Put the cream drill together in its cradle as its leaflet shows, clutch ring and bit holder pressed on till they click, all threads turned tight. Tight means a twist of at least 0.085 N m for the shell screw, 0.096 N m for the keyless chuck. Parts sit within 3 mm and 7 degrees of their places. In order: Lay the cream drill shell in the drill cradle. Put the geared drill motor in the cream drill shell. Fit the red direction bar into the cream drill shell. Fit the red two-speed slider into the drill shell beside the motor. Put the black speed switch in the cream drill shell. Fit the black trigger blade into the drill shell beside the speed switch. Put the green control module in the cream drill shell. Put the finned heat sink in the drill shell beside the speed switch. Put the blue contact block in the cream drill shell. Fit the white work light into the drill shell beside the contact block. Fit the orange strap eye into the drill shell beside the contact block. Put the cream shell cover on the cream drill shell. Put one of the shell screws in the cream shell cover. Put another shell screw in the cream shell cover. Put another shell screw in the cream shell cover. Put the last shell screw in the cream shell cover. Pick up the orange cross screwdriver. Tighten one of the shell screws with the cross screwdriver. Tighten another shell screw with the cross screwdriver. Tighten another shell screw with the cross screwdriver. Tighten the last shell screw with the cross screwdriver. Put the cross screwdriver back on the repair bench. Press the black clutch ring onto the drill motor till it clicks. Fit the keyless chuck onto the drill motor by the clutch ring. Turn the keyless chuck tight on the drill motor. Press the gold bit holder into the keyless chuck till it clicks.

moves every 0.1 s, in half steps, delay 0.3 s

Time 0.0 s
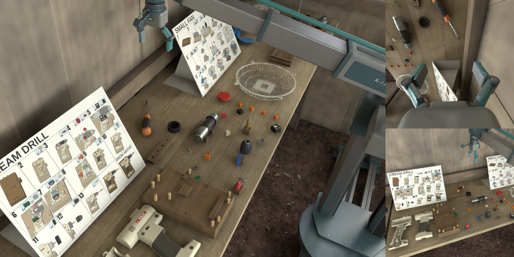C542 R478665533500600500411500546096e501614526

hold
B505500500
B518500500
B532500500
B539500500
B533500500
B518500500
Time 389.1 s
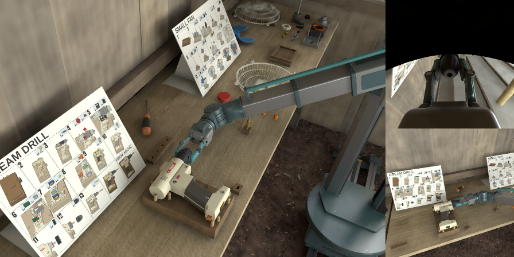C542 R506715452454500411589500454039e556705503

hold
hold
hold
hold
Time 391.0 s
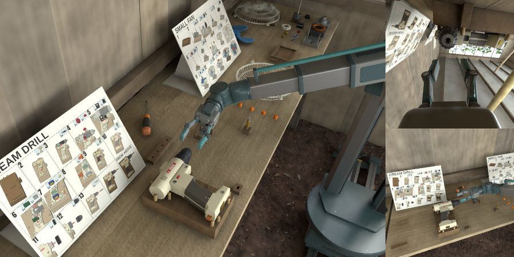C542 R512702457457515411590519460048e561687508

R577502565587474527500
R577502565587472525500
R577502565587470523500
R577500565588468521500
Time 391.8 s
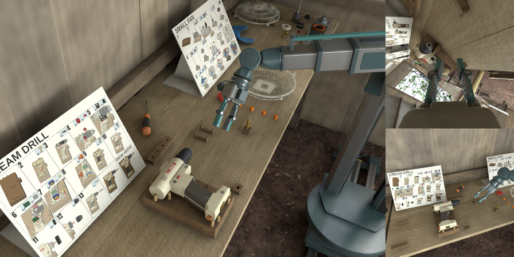C542 R537703478465576445579556526030e582657508

R575498565588462508500
R574504563585462504500
R568512558579464501500
R553518545561474501500
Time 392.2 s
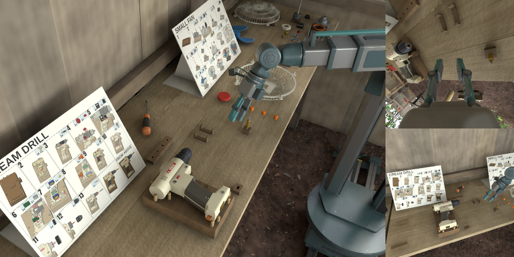C542 R550703489465591479566540564030e595649502

R535518529540482502500
R517514516522490502500
hold
hold
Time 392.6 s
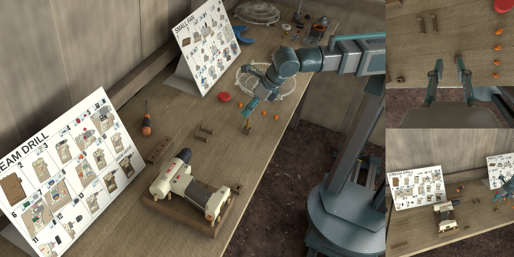C542 R561704498464592512550508586031e607649494

hold
hold
hold
hold
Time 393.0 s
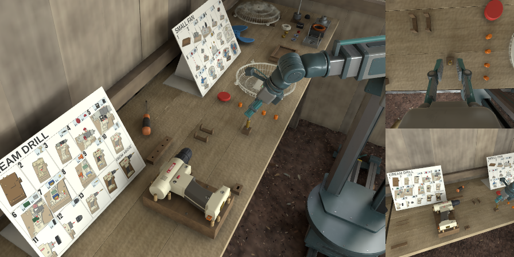C542 R563706500462590520546500589031e610651492

R502516500
R502530500
R502550500
R502560500500502502500
R502564498
R502560498
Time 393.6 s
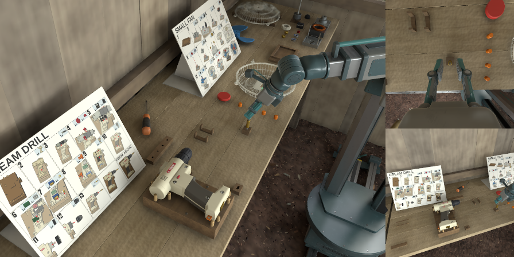C542 R563708500462590520546500589030e610653492

R500546498500500500500
R500530500
R500516500
hold
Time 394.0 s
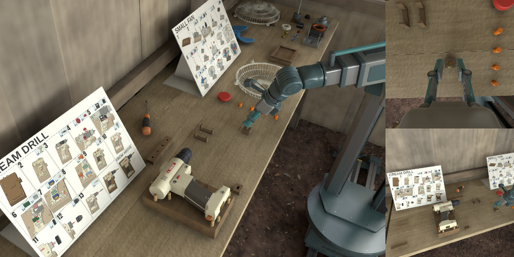C542 R564718500462590520547501588031e610661492

hold
hold
R500500500500500500470
hold
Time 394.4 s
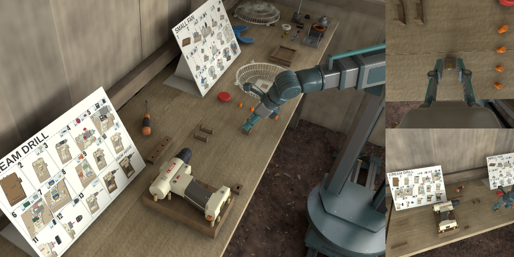C542 R564721500462590520547500588031e610664492

hold
hold
hold
hold
hold
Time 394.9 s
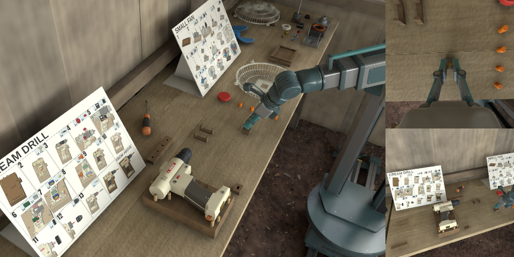C542 R564721500462590520547500588012e610664492

hold
R500492500501500496500
R500482500501500492500
R500466500501500496500
R500456500500500502500
R494458497493504505500
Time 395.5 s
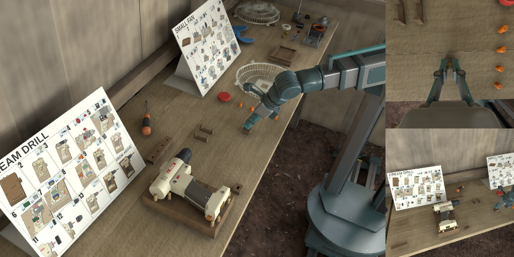C542 R564721500462590520547500588011e610664492

R485470491483512505500
R467488480465526504500
R451498470449538501500
R440502464435546498500
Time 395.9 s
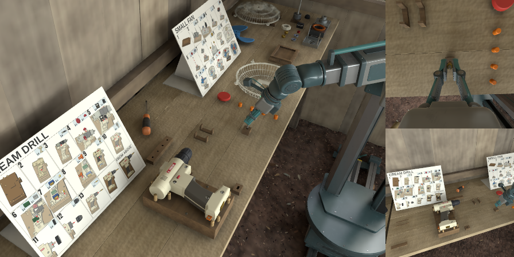C542 R564715500463591520547500588011e609659492

R434504461427550496500
R431504458424552494500
R431502458424552492500
R431502458423552487500
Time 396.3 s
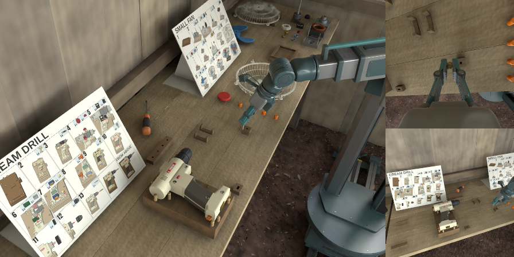C542 R557714496464593504562520576011e602657496

R431502458423550486500
R431502458424548482500
R429502458424546480500
R429500458423544477500
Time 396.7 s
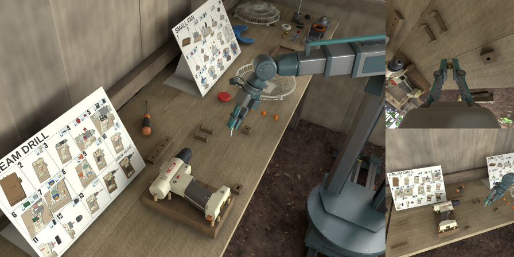C542 R546714489465591476581542542011e591659504

R428500460423544475500
R430500460424542473500
R430500460424540471500
R431500456426534472500
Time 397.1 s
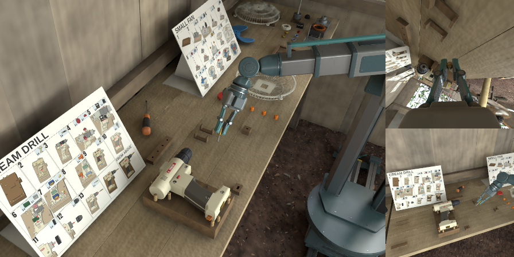C542 R535715482465578449591541500011e580665511

R431502454432530473500
R443500457447522480500
R460500464464516485500
R478498477
